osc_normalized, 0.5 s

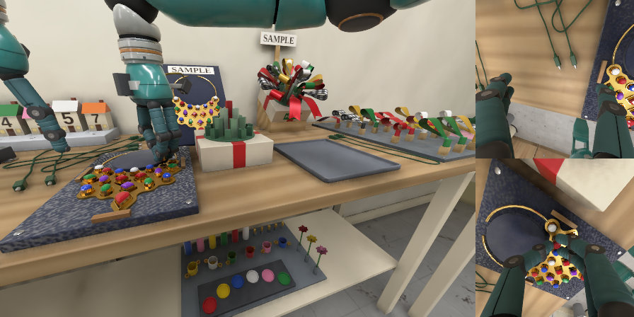R 528 33 899, 0 0 -100, -80 -60 0, 3, tips 0 -10 146, 12 9 147, -12 11 146. L 515 246 950, 0 25 -97, 2 -97 -25, 126, tips 0 76 146, 12 -74 147, -12 -74 147. Base. Head -16 23. Camera 193 -26 1011, 89 -26 -38, -28 -96 0

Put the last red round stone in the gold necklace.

[0.000, 0.001, -0.045, 0.000, 0.000, 0.000, 1.00, 0.000, 0.000, 0.000, 0.000, 0.000, 0.000, 0.000, 0.000, 0.000, 0.000, 0.000, 0.000, 0.000, 0.000, 0.000, -1.00, 0.000, 0.000, 0.000, 0.000, 0.000, 0.000, 0.000, 0.000, 0.000, 0.000, 0.000, 0.000, 0.000, 0.000]
